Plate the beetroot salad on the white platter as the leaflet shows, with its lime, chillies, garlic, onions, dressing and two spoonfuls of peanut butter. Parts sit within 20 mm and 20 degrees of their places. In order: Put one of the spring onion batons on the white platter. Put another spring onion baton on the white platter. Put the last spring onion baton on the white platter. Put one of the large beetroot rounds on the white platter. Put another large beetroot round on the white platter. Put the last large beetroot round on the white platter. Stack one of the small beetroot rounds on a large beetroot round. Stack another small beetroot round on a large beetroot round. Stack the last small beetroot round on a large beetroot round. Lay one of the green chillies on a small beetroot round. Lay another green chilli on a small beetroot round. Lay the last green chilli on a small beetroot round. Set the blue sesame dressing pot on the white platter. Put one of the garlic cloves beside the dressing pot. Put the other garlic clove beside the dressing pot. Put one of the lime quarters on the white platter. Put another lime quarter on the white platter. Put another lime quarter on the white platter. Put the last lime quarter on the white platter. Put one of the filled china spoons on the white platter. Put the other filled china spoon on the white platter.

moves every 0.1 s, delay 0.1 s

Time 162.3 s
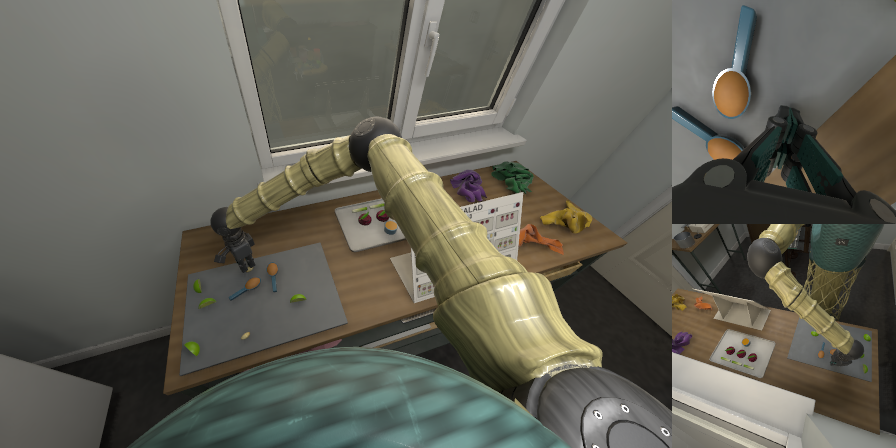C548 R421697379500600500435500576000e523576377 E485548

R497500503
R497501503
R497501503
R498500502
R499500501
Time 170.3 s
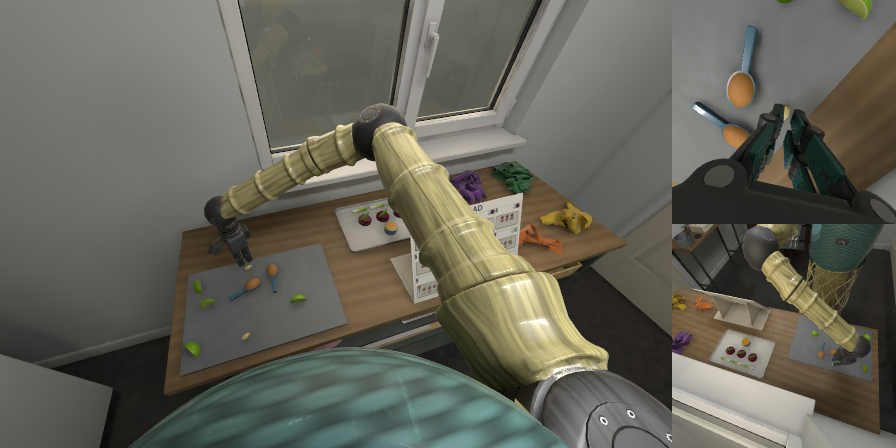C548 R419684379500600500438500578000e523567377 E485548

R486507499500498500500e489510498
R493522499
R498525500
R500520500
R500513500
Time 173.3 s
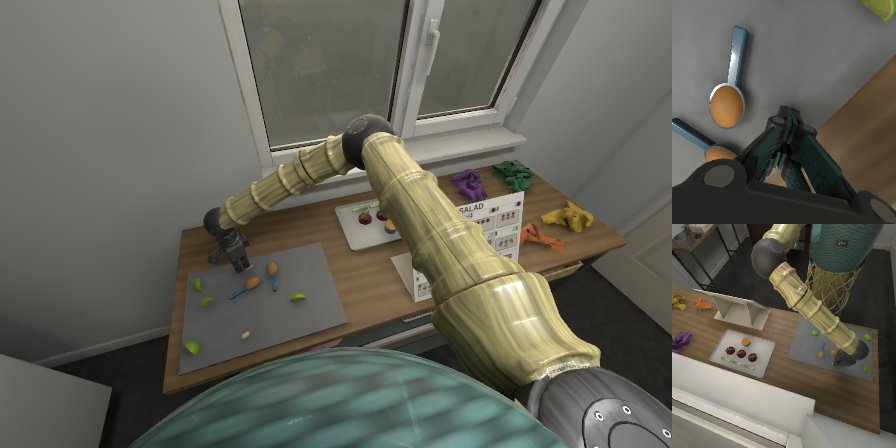C548 R417695377500600500436500577000e519574376 E485548

R500493500500500500530
R504492502
R508491504500500500534
R509489504e513495503
R507487503
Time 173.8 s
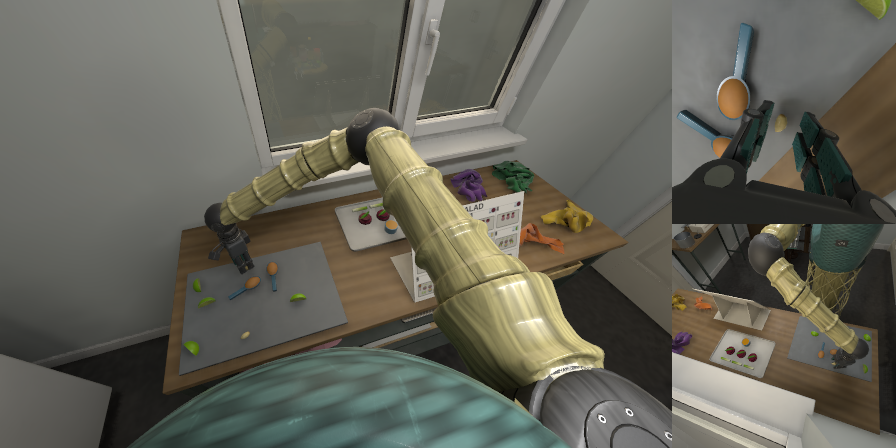C548 R420690378500600500436500577038e523571377 E485548

R505490503
R502494502
hold
hold
hold
R500499499
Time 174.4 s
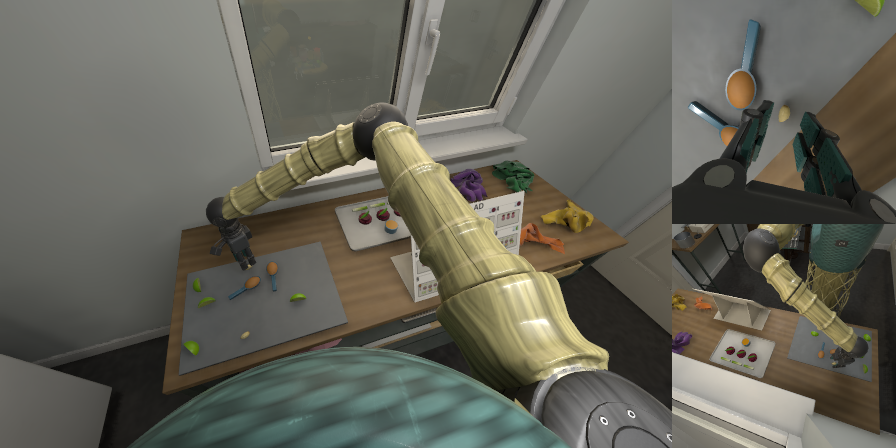C548 R421687379500600500436500577038e525569377 E485548

R500500499
R500504500
R500509500
R499513500
R499516500500501500500
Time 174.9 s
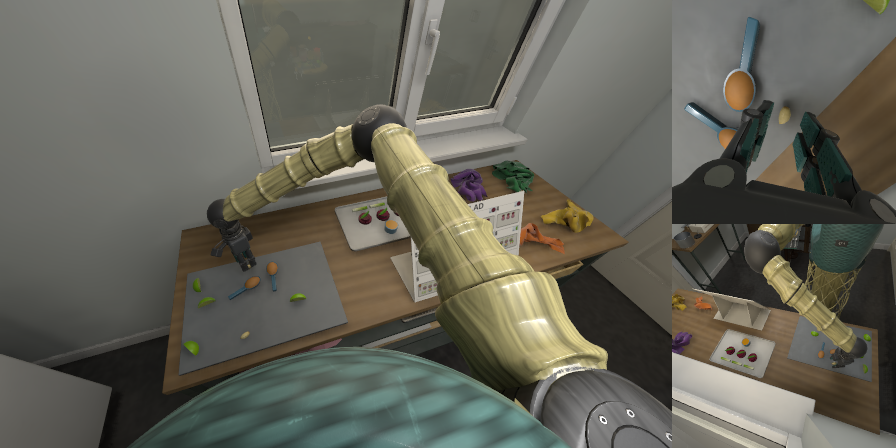C548 R421690379500600500436500577038e523571377 E485548

R500515499
R500512499e500509500
R500509500e499509501
R500507500e500505500
R500504500e500502500
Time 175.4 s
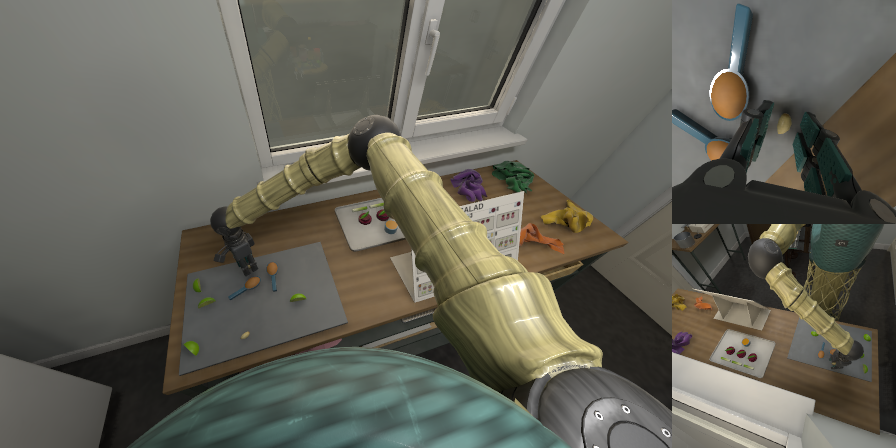C548 R421697379500600500437500578038e522575377 E485548

Re500501500
hold
R500499500500500500473
hold
R500500500
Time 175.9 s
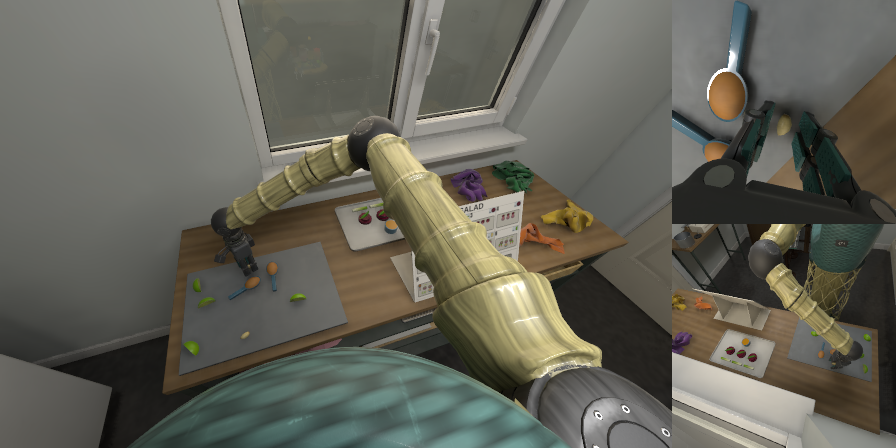C548 R421697379500600500437500578026e522575377 E485548

hold
hold
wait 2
R500498500
R500495500
R500490500
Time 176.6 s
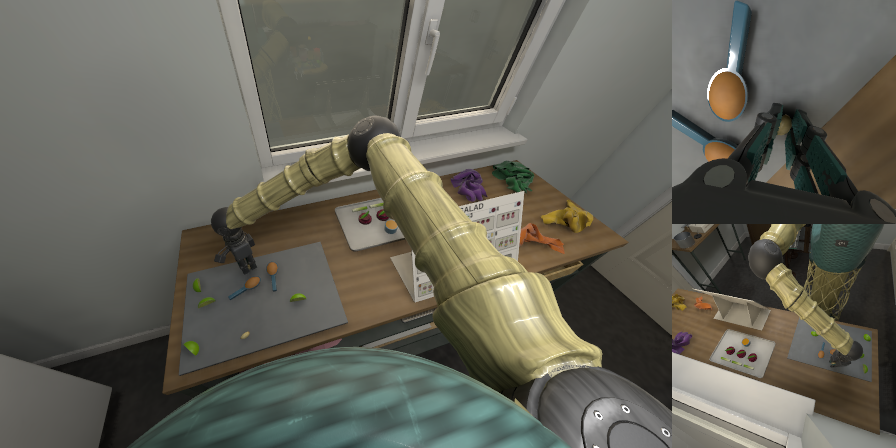C548 R421697379500600500437500578016e522575377 E485548

R500486499
R500483500e505491501
R500485500
R500490500
R499495499
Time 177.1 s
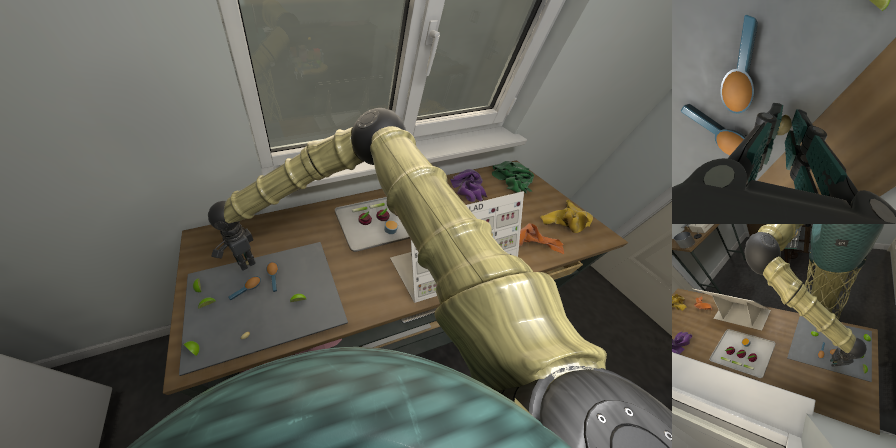C548 R421690379500600500437500578016e524571377 E485548

R499497499
hold
hold
hold
R503494501500501500500
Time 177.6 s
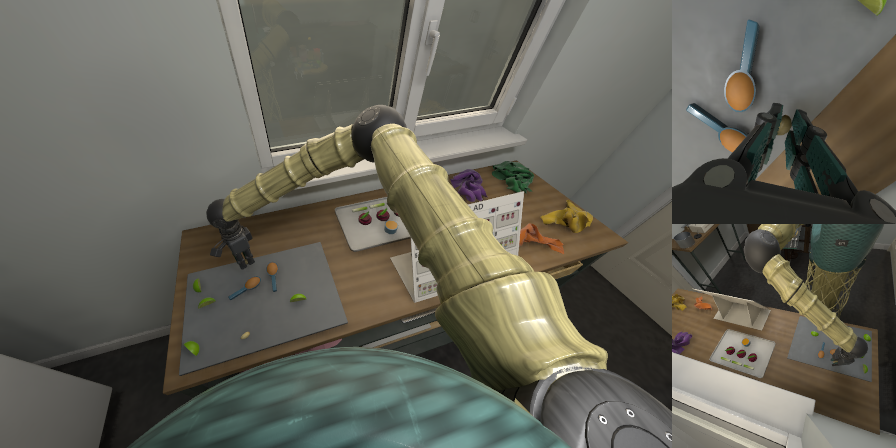C548 R421689379500600500437500578016e524570377 E485548

R507489503500502500500
R517486506500505500500e519488503
R529487509500509500500e527487504
R540489514500515500500e537487505
R546492516500520500500e540487504
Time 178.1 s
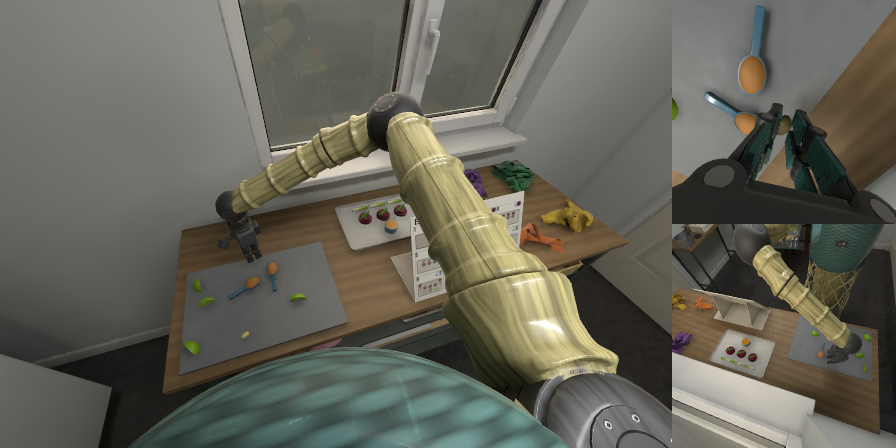C548 R430682382500600500446499584016e532564378 E485548

R548496517500522500500e542490503
R548498516499522499500e542491501
R549499517499522499500e541492500
R548500517500522499500e541495499
R549499517500522499500e542493497
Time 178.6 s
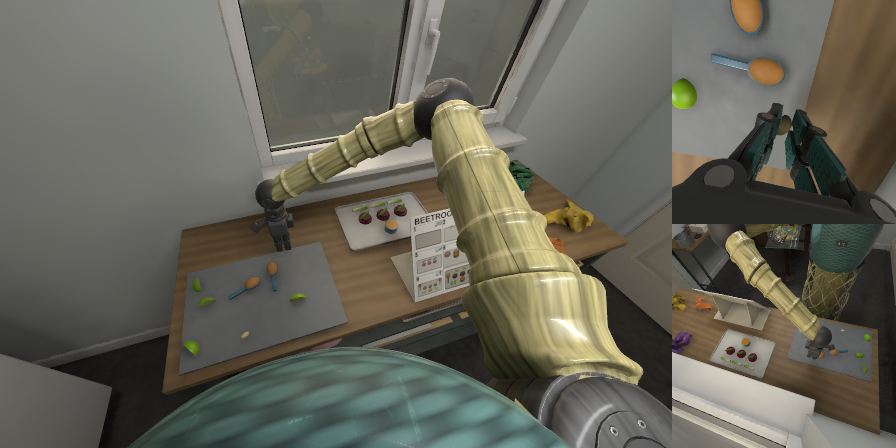C548 R460681393500600500489500599016e560558379 E485548

R549500517500522500500e541493495
R548500517500522500500e541494494
R548500517500522499500e540495493
R548499517500522499500e539496492
R549500517500522499500e538499491
